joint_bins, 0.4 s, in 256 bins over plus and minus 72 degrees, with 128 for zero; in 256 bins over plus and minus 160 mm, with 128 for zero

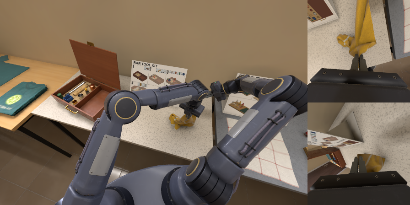R joints 51 35 8 75 27 69 -11, 488 -460 189, 39 59 -71, -58 -45 -69, 2. L joints -46 72 30 57 -42 71 26, 369 -303 193, 8 -10 -99, -80 -60 0, 3. Torso joints 576. Base. Head -14 50. Camera 48 -22 765, 62 -15 -77, -24 -97 0

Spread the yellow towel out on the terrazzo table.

127 112 133 133 133 130 127 0 125 111 133 134 136 146 148 0 128 128 128 128 128 128
